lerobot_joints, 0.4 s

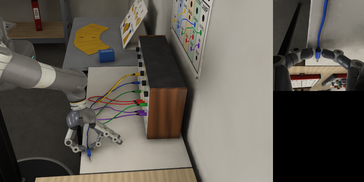R joints 70 74 53 139 -151 84 41, 411 -164 11, 18 -34 -92, 97 23 10, 18, tips 0 -24 158, 30 124 157, 0 17 160, -30 125 156. Torso joints 841. Camera 563 -949 835, 3 82 -57, 100 -2 3
{"j1.pos": 70.3, "j2.pos": 74.3, "j3.pos": 52.6, "j4.pos": 138.8, "j5.pos": -150.8, "j6.pos": 83.6, "j7.pos": 41.4, "grip.pos": 12, "thumb_x.pos": 0.0, "thumb_y.pos": -23.7, "thumb_z.pos": 157.9, "index_x.pos": 30.3, "index_y.pos": 124.5, "index_z.pos": 157.2, "middle_x.pos": 0.0, "middle_y.pos": 17.2, "middle_z.pos": 160.0, "ring_x.pos": -30.3, "ring_y.pos": 125.0, "ring_z.pos": 156.5, "t1.pos": 840.6}

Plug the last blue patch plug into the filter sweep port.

{"j1.pos": 70.2, "j2.pos": 74.4, "j3.pos": 52.4, "j4.pos": 138.7, "j5.pos": -151.0, "j6.pos": 83.4, "j7.pos": 41.6, "grip.pos": 3, "thumb_x.pos": 0.0, "thumb_y.pos": -17.5, "thumb_z.pos": 158.1, "index_x.pos": 30.3, "index_y.pos": 125.2, "index_z.pos": 156.6, "middle_x.pos": 0.0, "middle_y.pos": 9.3, "middle_z.pos": 160.0, "ring_x.pos": -30.3, "ring_y.pos": 124.3, "ring_z.pos": 156.7, "t1.pos": 840.6}
